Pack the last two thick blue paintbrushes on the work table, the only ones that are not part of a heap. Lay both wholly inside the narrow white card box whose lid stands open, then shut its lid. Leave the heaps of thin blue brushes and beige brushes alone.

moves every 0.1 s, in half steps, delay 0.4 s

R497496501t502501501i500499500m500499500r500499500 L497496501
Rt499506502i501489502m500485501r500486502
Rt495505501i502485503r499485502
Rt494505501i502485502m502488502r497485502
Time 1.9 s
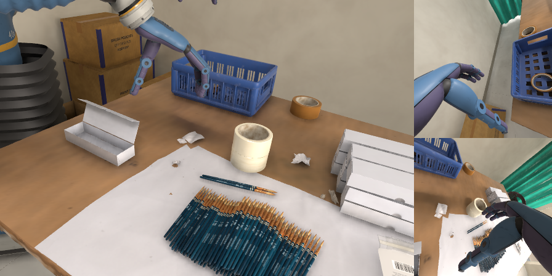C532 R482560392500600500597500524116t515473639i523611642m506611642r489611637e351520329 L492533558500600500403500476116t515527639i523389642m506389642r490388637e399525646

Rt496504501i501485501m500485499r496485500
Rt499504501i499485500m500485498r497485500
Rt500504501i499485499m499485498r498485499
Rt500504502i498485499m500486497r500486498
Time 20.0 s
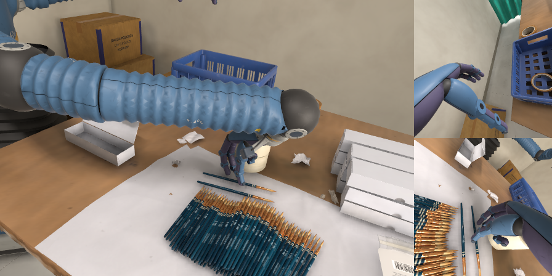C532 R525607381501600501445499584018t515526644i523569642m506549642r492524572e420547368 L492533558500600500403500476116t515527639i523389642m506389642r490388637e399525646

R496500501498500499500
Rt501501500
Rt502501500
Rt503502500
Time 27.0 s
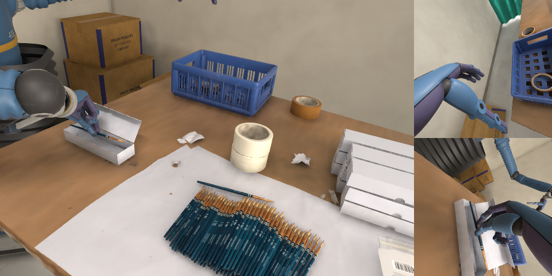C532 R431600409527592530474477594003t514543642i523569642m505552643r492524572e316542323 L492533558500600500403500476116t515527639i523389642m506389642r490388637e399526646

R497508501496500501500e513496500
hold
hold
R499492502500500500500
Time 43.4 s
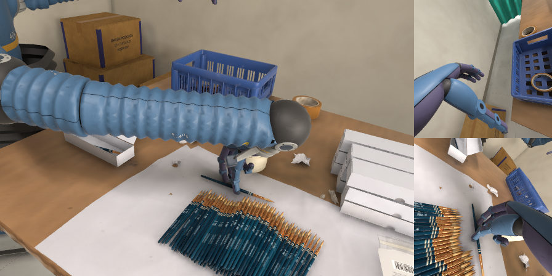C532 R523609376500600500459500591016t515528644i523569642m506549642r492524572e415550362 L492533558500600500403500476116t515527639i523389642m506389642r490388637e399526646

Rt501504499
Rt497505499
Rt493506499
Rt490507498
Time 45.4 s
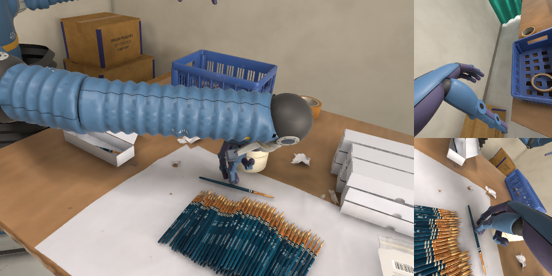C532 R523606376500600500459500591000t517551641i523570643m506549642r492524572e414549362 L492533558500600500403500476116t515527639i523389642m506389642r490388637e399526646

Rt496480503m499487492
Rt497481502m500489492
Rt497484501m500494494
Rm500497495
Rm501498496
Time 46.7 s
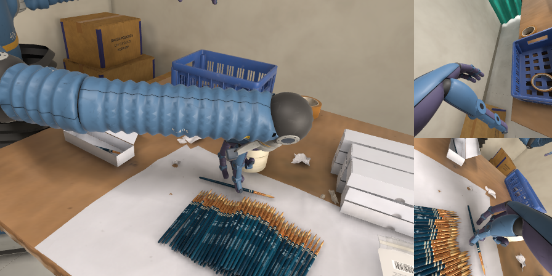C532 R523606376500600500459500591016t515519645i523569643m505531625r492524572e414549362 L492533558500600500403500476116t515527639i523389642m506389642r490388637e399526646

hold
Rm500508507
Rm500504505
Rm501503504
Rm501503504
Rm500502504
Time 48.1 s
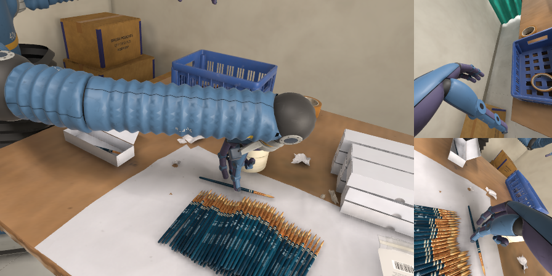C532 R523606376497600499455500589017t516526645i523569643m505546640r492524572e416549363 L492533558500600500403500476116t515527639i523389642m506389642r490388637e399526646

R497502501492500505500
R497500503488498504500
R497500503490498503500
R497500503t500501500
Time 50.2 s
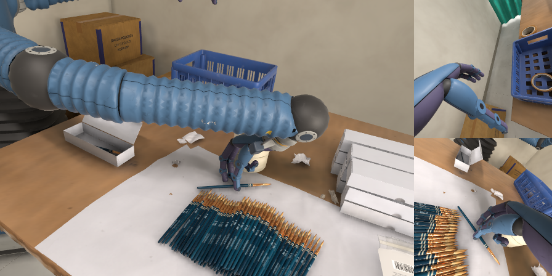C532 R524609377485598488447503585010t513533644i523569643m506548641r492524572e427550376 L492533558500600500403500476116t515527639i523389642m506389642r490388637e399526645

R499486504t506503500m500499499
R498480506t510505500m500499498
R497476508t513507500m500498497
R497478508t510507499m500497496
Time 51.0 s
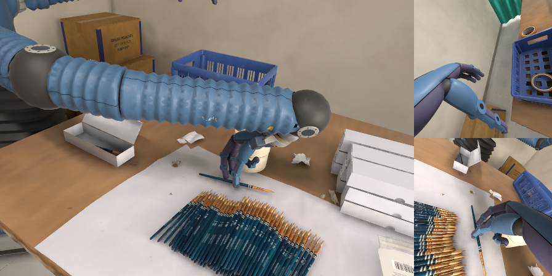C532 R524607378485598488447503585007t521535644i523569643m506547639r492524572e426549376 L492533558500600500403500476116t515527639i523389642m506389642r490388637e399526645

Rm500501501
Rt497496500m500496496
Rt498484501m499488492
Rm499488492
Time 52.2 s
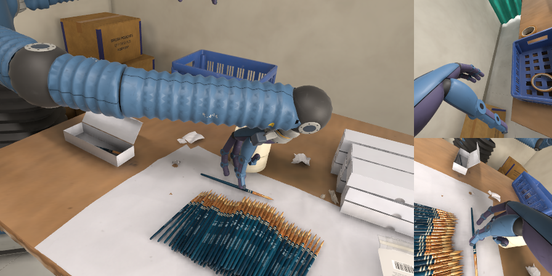C532 R524605378485598488447502585017t515519644i523569643m505533629r492524572e427548376 L492533558500600500403500476116t515527639i523389642m506389642r490388637e399526645

Rm500497495
Rm500498495
Rt503503500m500503503
Rt503507500m500510509
hold
Rm500507507
Rm501504505
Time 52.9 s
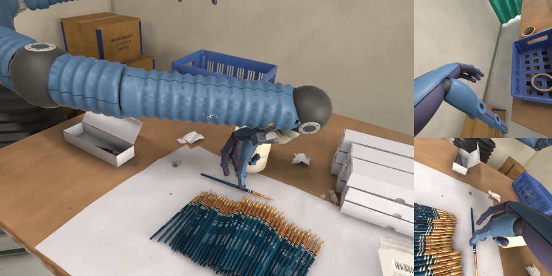C532 R524605378485598488447502585016t515519644i523569643m505531622r492524572e427548376 L492533558500600500403500476116t515527639i523389642m506389642r490388637e399526645

Rm501503505
Rm500503504
Rm500503504
Rm500503504
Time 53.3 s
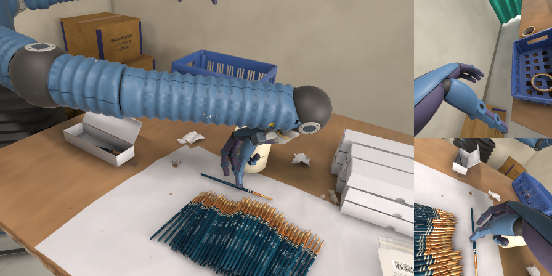C532 R524605378485598488447502585015t518525644i523569643m505541631r492524572e427548376 L492533558500600500403500476116t515527639i523389642m506389642r490388637e399526645

hold
hold
R495500502504508495500
R493504502507516492500
R490508498507518492500
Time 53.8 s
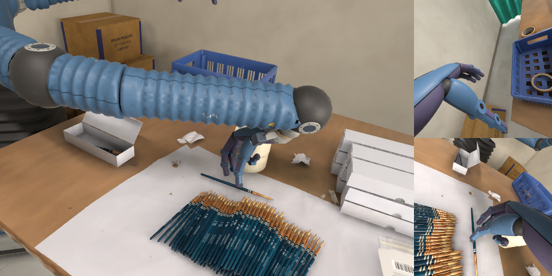C532 R524605378485598488447502585017t518526644i523569643m506546639r492524572e427548376 L492533558500600500403500476116t515527639i523389642m506389642r490388637e399526645

R493506502505514493500
R497504503503508497500
R499504504
R500502506497500501500
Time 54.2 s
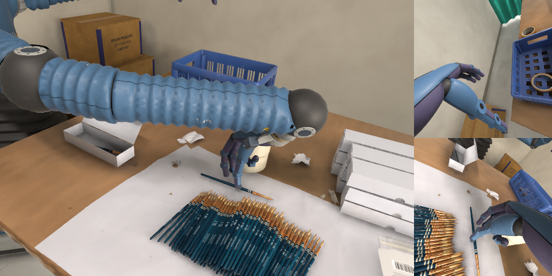C532 R524607378488599492454502589017t518526644i523569643m506546640r492524572e424549372 L492533558500600500403500476116t515527639i523389642m506389642r490388637e399526645

R500500506495500502500
R499498508497500503500
R500498506497500503500
R499498504
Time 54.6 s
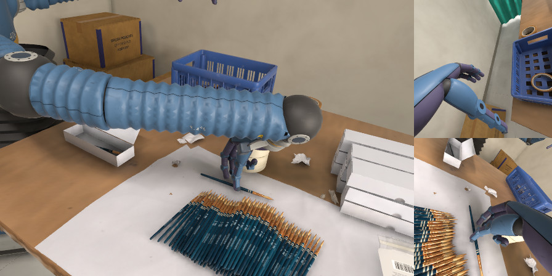C532 R524609379489599494458501591017t518526644i523569643m506546640r492524572e422551369 L492534558500600500403500476116t515527639i523389642m506389642r490388637e399526646

R496498501
Rt499501500
Ri500500499
Ri500501499
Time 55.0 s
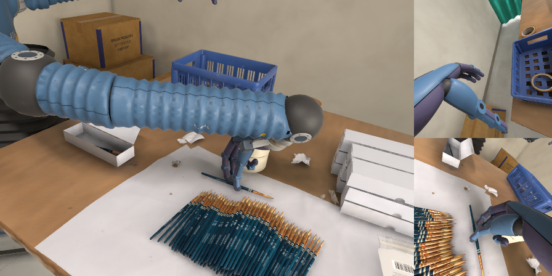C532 R524609380487599491458502591017t518526644i523569643m506546640r492524572e423551371 L492533558500600500403500476116t515527639i523389642m506389642r490388637e399526645

R497496501t500501500
R497496501497500501500
R497496501496500505500t501501500i500499500
R499496504493500508500
R499498504493500506500t501500500
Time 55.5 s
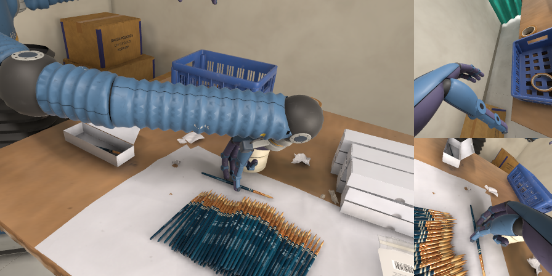C532 R524610380487599491458502591017t518526644i523569642m506546640r492524572e423551371 L492533558500600500403500476116t515527639i523389642m506389642r490388637e399526645

R497496503497500503500t501499500
Rt500498500
hold
R497496501t499505500i500500501
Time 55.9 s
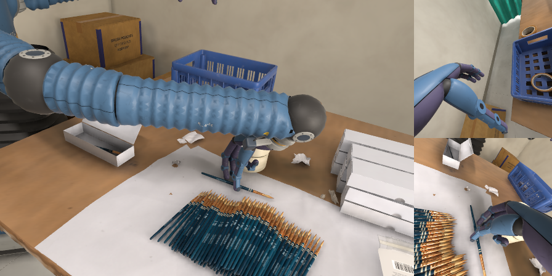C532 R524610380483598488458504591016t518527644i523569642m506546640r492524572e425551374 L492533558500600500403500476116t515527639i523389642m506389642r490388637e399526645

R497496501t498505500
Rt497505500
Ri500501500
hold
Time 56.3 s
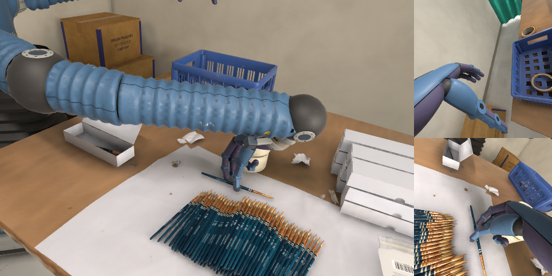C532 R524610379482598487458504591017t518526644i523569642m506546640r492524572e426551375 L492533558500600500403500476116t515527639i523389642m506389642r490388637e399526645

Ri500502500
Rt500501499m500499500
Rt501501499m500498500
Rt502501500i499501501
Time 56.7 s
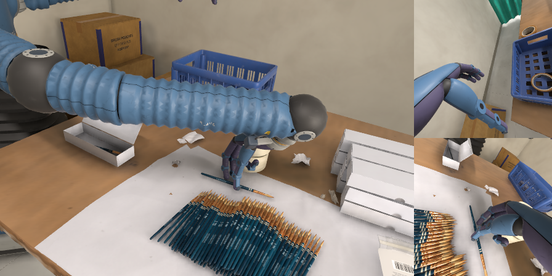C532 R524609379482598487458504591013t516530644i523569642m506547640r492524572e426551375 L492533558500600500403500476116t515527639i523389642m506389642r490388637e399526645

Rt501500500i500499500m500499500
Rm500501500
Rt499501500m500501500
Rt499502500
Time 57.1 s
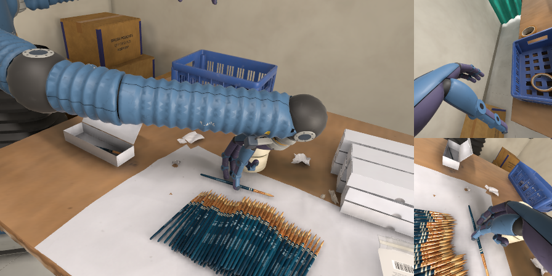C532 R524609379482598487458504591012t517531644i523570642m506546640r492524572e426551375 L492533558500600500403500476116t515527639i523389642m506389642r490388637e399526645

Rt498502500
hold
hold
hold
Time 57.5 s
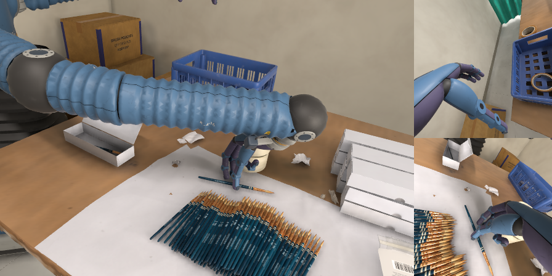C532 R524609379482598487458504591012t518531644i523569642m506546640r492524572e426551375 L492533558500600500403500476116t515527639i523389642m506389642r490388637e399526645

R497494501
R496492501
R496488501t501501500
R494484498t503501500
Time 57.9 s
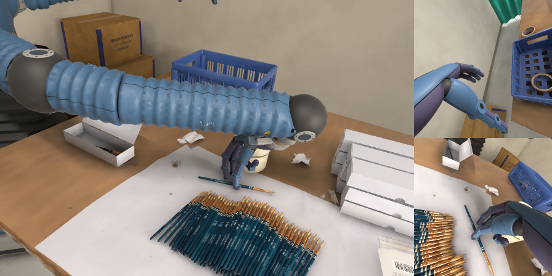C532 R524609379482598487458504591011t517531644i523569642m506547640r492524572e426551375 L492533558500600500403500476116t515527639i523389642m506389642r490388637e399526645

R495478496t504502500
R495474496t502502500
Rt499502500
R496490501
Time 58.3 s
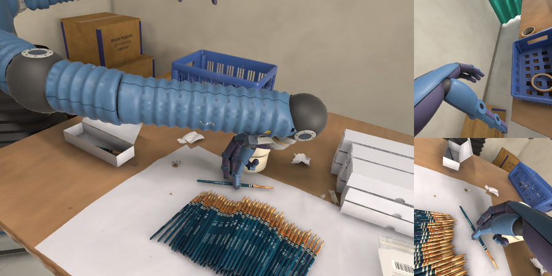C532 R524609379482598487458504591011t517532644i523569642m506547640r492524572e426550374 L492534558500600500403500476116t515527639i523389642m506389642r490388637e399526645

hold
hold
Rt497494500m500496498
Rt498494500
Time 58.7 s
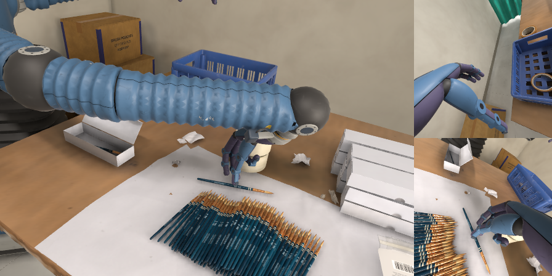C532 R524605378482598487458504591009t518534644i523569642m506547640r492524572e425549374 L492533558500600500403500476116t515527639i523389642m506389642r490388637e399526645

Rt498494500
Rt499495500m499496498
Rt500495500
Rt500495500m500497498
Rt500495500m500497498
Rt499495500m500497498
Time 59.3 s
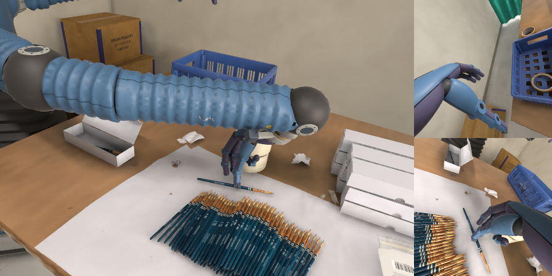C532 R524605378482598487458504591012t516529644i523569642m506543638r492524572e425549374 L492533558500600500403500476116t515527639i523389642m506389642r490388637e399526645

Rt499495500m500497498
Rm500497497
Rm500497497
Rm500497497
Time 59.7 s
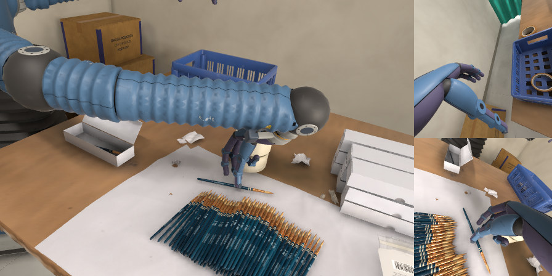C532 R524605378482598487458504591015t516524644i523569642m505539636r492524572e425549374 L492533558500600500403500476116t515527639i523389642m506389642r490388637e399526645

Rt504504500i500502500m500503502
hold
Rt504504500
Rt502504500m500503502
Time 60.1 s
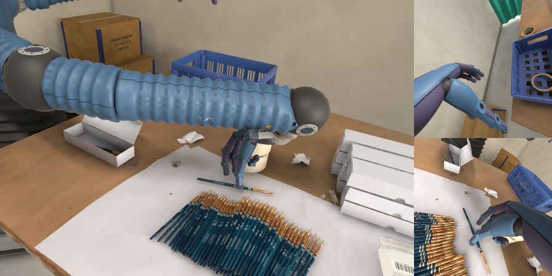C532 R524605378482598487458504591018t515519644i523569642m505535633r492524572e425549374 L492533558500600500403500476116t515527639i523389642m506389642r490388637e399526645

Rm500503502
Rm500503502
Rm500503502
Rm500504502
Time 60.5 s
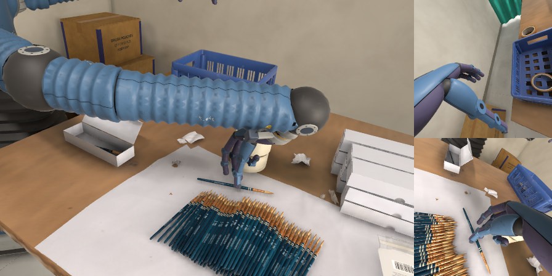C532 R524605378482598487458504591016t519523645i523571642m505538635r492524572e425549374 L492533558500600500403500476116t515527639i523389642m506389642r490388637e399526645

Rm501504502
Rm501504502
Rm500503502
hold
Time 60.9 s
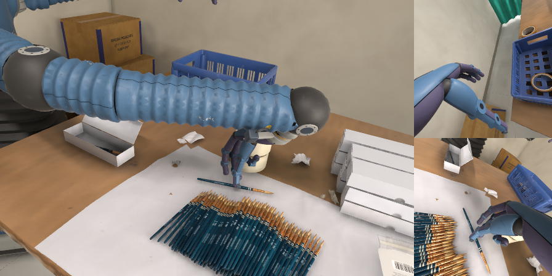C532 R524605378482598487458504591016t520526645i523571642m505542637r492524572e425549374 L492533558500600500403500476116t515527639i523389642m506389642r490388637e399526645

Rm500502501
R496496501500498500500m500502502
R495500502505488498500
R495504502508478496500
R495506502510472495500
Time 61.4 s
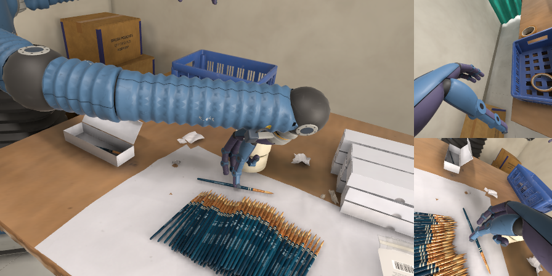C532 R524605378482598487458504591018t520526645i523571642m506547640r492524572e425549374 L492533558500600500403500476116t515527639i523389642m506389642r490388637e399526645

R495506502510472495500e521494525
R496506501504482499500
R497502501
R497504503497498503500e519502528
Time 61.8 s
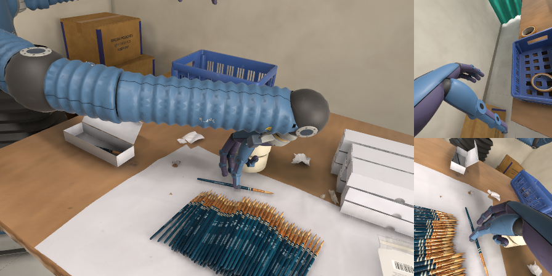C532 R524607378485598489448501586019t520526645i523571642m506549642r492524572e425550374 L492533558500600500403500476116t515527639i523389642m506389642r490388637e399526645

R496502501495498502500e516498525
R497500501m501500501e517500523
Rm501501501
R496502501m501501502
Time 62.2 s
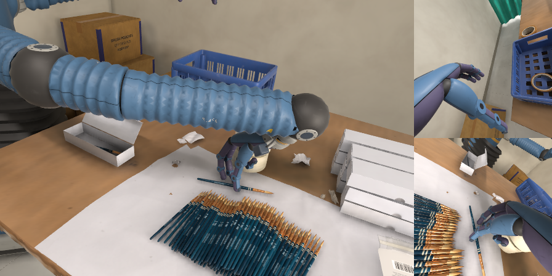C532 R523609378487599491439499579019t520526645i523571642m506549642r492524572e427549376 L492533558500600500403500476116t515527639i523389642m506389642r490388637e399526645

Rt501500500m501503502
Rm500504503
Rm499505504
Rm498506504
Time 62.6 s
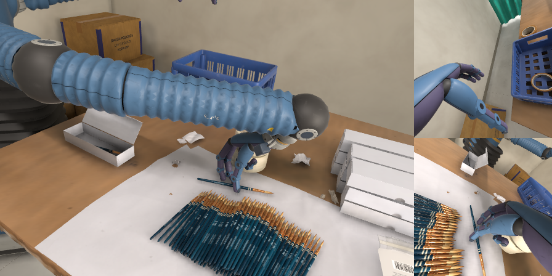C532 R523609378486598489438500579019t520526645i523571642m506548641r492524572e428547377 L492534558500600500403500476116t515527639i523389642m506389642r490388637e399526645

R494500498503500497500
R494498498508500495500m499507504
Rt499500500m501507504
R496500501503502497500m502506504
Rm503505504
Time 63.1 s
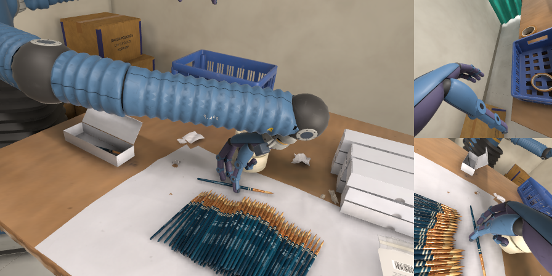C532 R523609378486598489438500579019t521526645i523571642m505548642r492524572e428547377 L492533558500600500403500476116t515527639i523389642m506389642r490388637e400526645

R495498502500500500500m503505503
hold
R496500501m501504502
R497496501500500500500m499504501 L497496501
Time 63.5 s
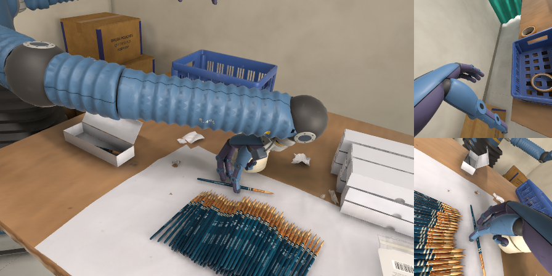C532 R523609378489599494439498579019t520526645i523571642m506550643r492524572e426547375 L492533558500600500403500476116t515527639i523389642m506389642r490388637e400526645

Rm498503500
R495496502m498501499
Rm498498498
Rt501500500m499496498
R497494501m500487492
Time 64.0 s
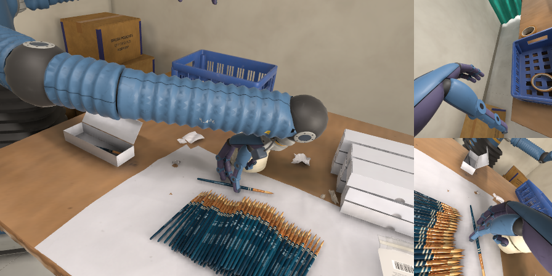C532 R523609378489599494439498579020t520526645i523571642m507550643r492524572e426547375 L492533558500600500403500476116t515527639i523389642m506389642r490388637e400526645

hold
Rm500491493
Rm500496495
Rm500497495
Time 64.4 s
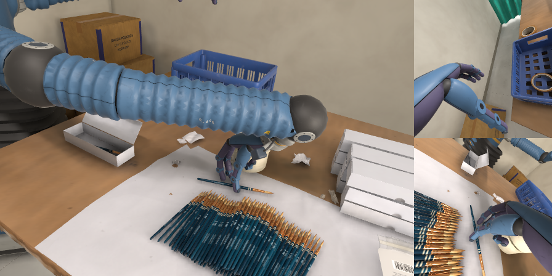C532 R523609378489599494439498579020t520526645i523571642m505550641r492524572e426547374 L492533558500600500403500476116t515527639i523389642m506389642r490388637e399526645

Rm500498496
hold
hold
hold
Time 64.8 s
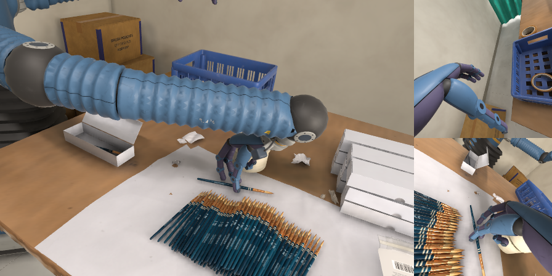C532 R523609378489599494439498579013t521526645i523571642m505537632r492524572e426547375 L492533558500600500403500476116t515527639i523389642m506389642r490388637e399526646

hold
Rm500509507
hold
Rm500508507
Rm500504505
Rm501503504
Rm501503504
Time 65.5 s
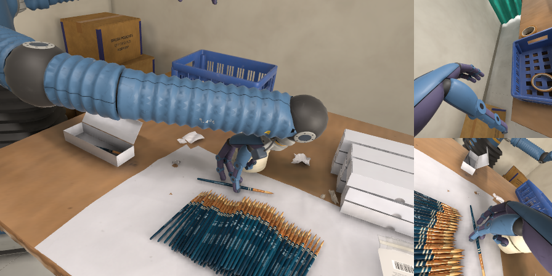C532 R523609378489599494439498579013t521526645i523571642m505537630r492524572e426547375 L492533558500600500403500476116t515527639i523389642m506389642r490388637e399526646

Rm500503503
hold
hold
R495498502499500496500
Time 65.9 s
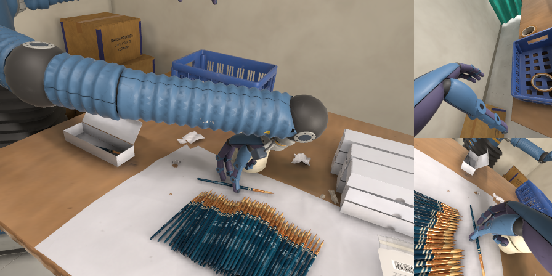C532 R523609378489599494439498579018t521526645i523571642m506546639r492524572e426547375 L492533558500600500403500476116t515527639i523389642m506389642r490388637e399526646

R495500502498500493500
Rt499500500
Rm501500501
Rt499500500
hold
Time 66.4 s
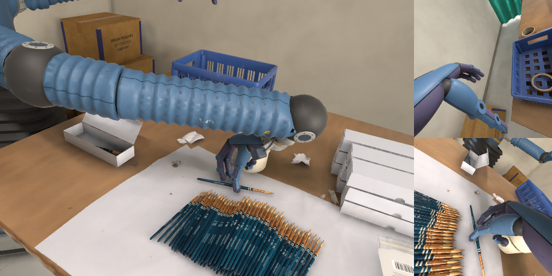C532 R523609378490599494439499579019t521526645i523571642m506549642r492524572e425547374 L492534558500600500403500476116t515527639i523389642m506389642r490388637e399526645

Rm500501501
R496494501503500497500t499500500m499501501
R494492500507500494500m499502501
R494492500506500496500m499502501
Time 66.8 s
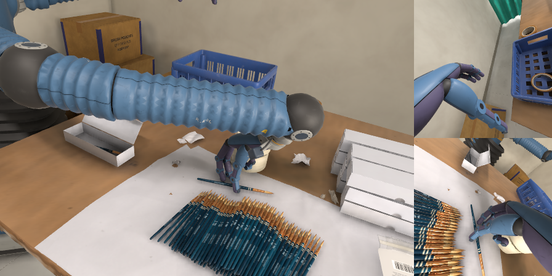C532 R523609378492599493439501579019t520526645i523571642m506548642r492524572e424547372 L492533558500600500403500476116t515527639i523389642m506389642r490388637e399526645

Rm500501500
Rm500499499
Rt501500500
R497496501
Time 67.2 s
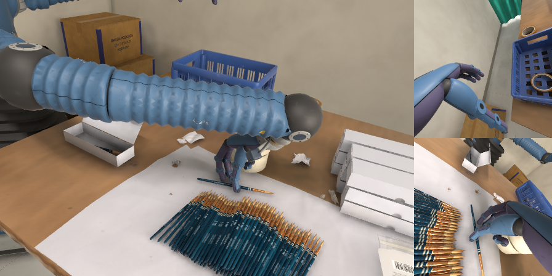C532 R523609378495600496439500579020t520526645i523571642m506550643r492524572e423547371 L492534558500600500403500476116t515527639i523389642m506389642r490388637e400526645

hold
Rt499498500m500495496
Rm500489493
Rm500490493
Rm500493494
